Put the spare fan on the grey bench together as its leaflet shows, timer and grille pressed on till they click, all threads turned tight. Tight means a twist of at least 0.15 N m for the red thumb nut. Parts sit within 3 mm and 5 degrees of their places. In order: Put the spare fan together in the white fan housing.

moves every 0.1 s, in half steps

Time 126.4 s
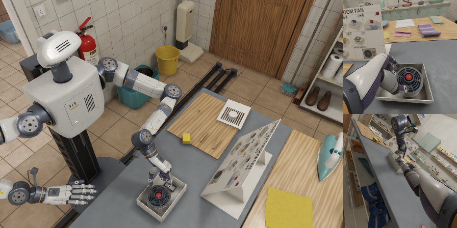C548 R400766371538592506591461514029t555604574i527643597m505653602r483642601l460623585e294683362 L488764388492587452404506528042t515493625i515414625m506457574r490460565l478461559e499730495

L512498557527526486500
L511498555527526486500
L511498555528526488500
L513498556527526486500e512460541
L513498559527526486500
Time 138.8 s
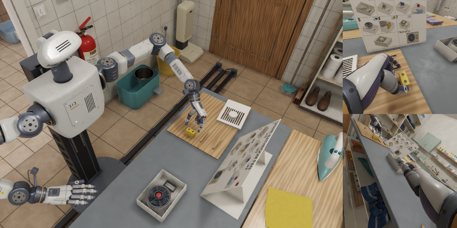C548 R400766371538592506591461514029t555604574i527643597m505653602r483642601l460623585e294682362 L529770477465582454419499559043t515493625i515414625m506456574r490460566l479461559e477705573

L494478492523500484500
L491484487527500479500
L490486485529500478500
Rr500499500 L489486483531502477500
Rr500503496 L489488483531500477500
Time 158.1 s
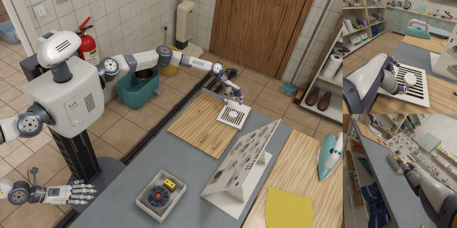C548 R400766371538592506591461514029t555604574i527643597m505653602r483640603l460623585e294682362 L591771519501571429400500499044t515494624i515413625m506457574r490460566l479461559e487717560

L497552438
L499546451
L499540464
Rr500503496 L499526480e505524488
L500514491
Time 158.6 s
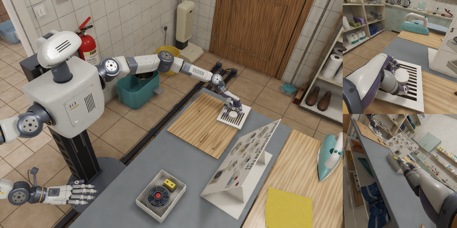C548 R400766371538592506591461514029t555604574i527643597m505653602r482642601l460623585e294682362 L591780510501571429400500499044t515494624i515413625m506457574r490460566l479461559e489723556

hold
hold
hold
Lt500494500i500506500
hold
hold
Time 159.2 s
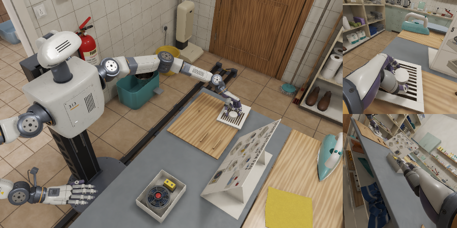C548 R400766371538592506591461514029t555604574i527643597m505653602r483642601l460623585e294682362 L591781510501571430400500499036t515489624i515419625m506457574r490460566l479461559e489724556

Lt500496500i500505500
Lt500497500i500505500
Lt500497500i500505500
Lt500496500i500505500
Lt501496500i501504500
Lt502485499i502515498m500500498r500500498l500499498
Lt502475495i503525494m500500497r500500497l501500497
Lt502471493i503528492m500500497
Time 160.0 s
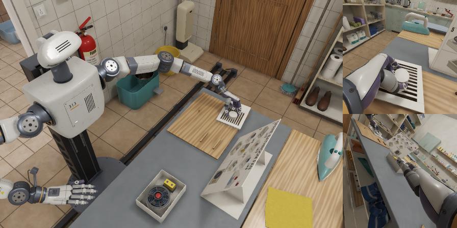C548 R400766371538592506591461514029t555604574i527643597m505653602r483642601l460623585e294682362 L591781510501571430400500499029t515484624i515424625m506456572r490460564l479461557e489724556

Lt503470493i504530492m500500497r500500497l501500497
L500500500m500500497r500500497
Lm500500497l500500498
Lm500500497r500500497l500500498
L500492500
L499456498m500500497r500499497l500499498
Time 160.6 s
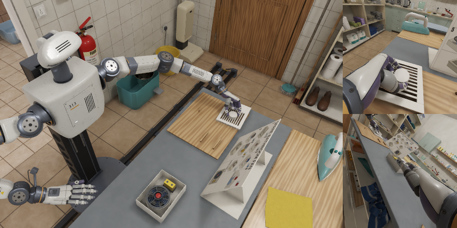C548 R400766371538592506591461514029t555604574i527643597m505653602r483642601l460623585e294682362 L591780509501571430400500499029t515484624i516425626m506456567r490460559l479461554e489724556

L495420496500502500500
L482412482
L464432465500502500500m500499498r500499498l500499499
L445460441
L433478427498504501500
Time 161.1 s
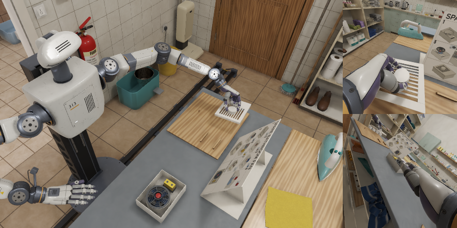C548 R400766371538592506591461514029t555604574i527643597m505653602r483642601l460623585e294682362 L585764503500571430400500500029t515484624i516425626m506456563r490459557l478459552e485713565

L424488418r499498499l500499499
L425490420
L424490418500502500500
L423490416500504500500
L424492418
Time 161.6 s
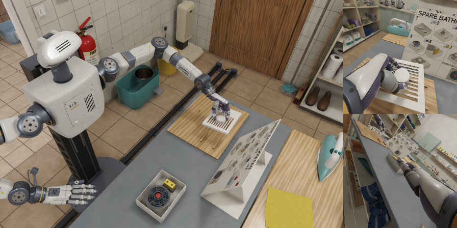C548 R400766371538592506591461514029t555604574i527643597m505653602r483642601l460623585e294682362 L565761482498571430400500502029t515484624i516425626m506455563r489457556l478458551e481709570

L424492418498504501500
L424494418
L425496420
L424496418501504502500e516508483
L425496420e521508476
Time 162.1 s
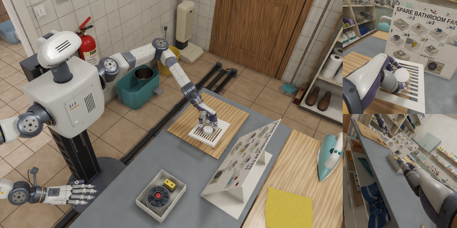C548 R400766371538592506591461514029t555604574i527643597m505653602r483642601l460623585e294682362 L546760462496571429400499505029t515484624i516425626m506455563r489457556l478458551e482711568

L424496418500504500500
L422500419
L424500418498504501500t504470492
L424500418
L424500418500504500500
